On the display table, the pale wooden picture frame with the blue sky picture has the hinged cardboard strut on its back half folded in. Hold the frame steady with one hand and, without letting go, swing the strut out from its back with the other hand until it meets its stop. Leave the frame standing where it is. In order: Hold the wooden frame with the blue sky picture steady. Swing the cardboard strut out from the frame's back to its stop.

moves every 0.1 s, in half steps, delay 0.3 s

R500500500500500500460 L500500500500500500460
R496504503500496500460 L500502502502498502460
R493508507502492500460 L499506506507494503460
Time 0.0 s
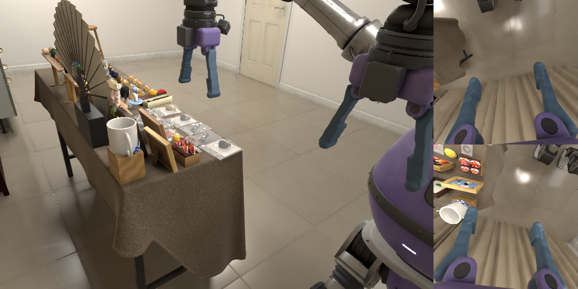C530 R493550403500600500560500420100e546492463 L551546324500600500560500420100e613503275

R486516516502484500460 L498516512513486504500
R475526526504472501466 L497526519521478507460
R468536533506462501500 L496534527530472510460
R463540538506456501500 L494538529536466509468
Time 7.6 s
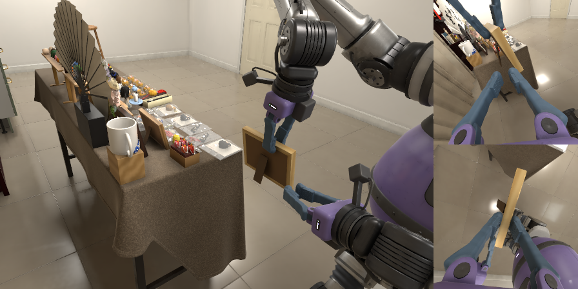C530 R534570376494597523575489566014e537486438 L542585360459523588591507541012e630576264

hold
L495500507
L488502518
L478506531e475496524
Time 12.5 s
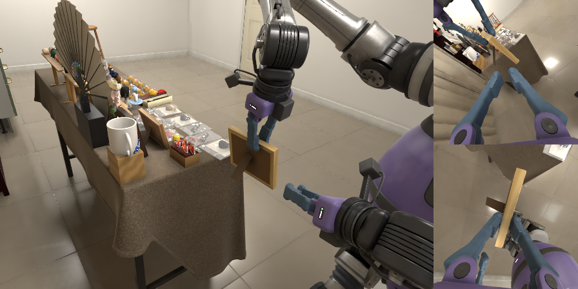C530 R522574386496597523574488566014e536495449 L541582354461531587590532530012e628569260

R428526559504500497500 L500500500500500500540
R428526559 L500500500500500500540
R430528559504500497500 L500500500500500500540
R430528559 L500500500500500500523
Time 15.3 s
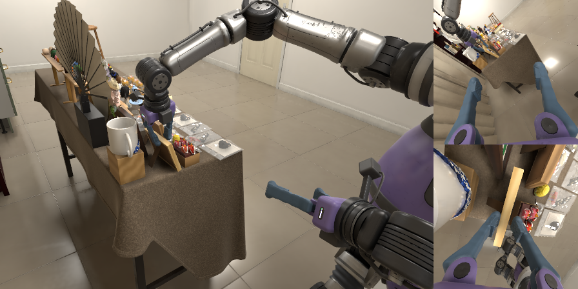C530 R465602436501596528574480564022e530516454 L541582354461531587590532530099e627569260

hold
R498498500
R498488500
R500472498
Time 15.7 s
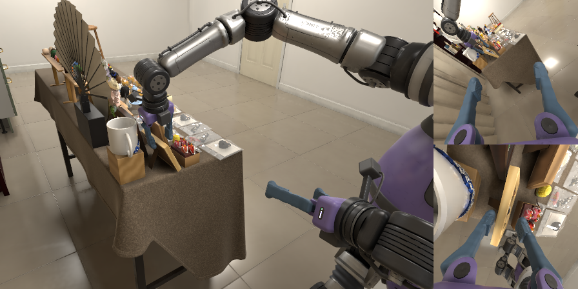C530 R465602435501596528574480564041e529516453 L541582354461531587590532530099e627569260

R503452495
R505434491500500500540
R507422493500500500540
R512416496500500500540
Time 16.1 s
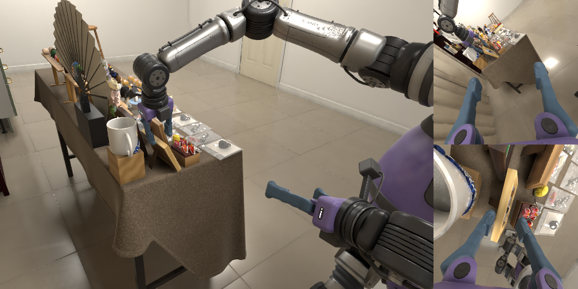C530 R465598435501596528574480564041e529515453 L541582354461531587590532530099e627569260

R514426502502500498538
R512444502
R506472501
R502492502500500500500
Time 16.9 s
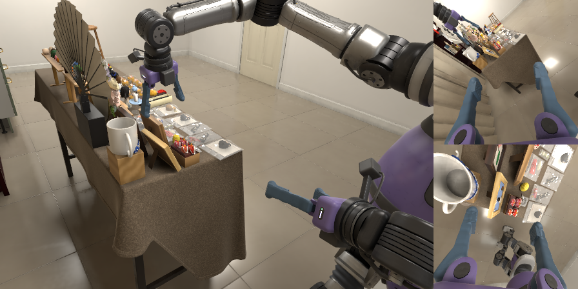C530 R468575434501596528574480564100e535507459 L541582355461531587590532530099e627569260

hold
hold
hold
hold
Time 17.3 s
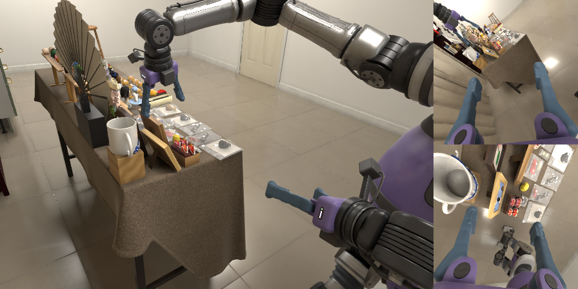C530 R468575434502596528574480564100e535507459 L541582354461531587590532530099e627569260

hold
hold
hold
hold
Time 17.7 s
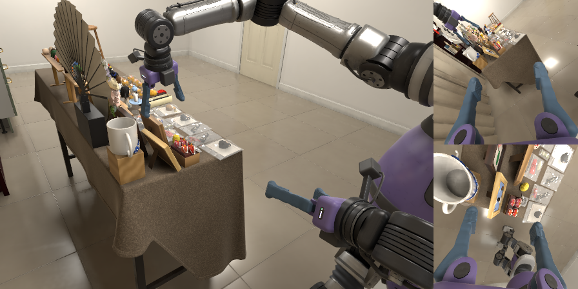C530 R468575434502596528574480564100e535507459 L541582354461531587590532530099e627569260

done
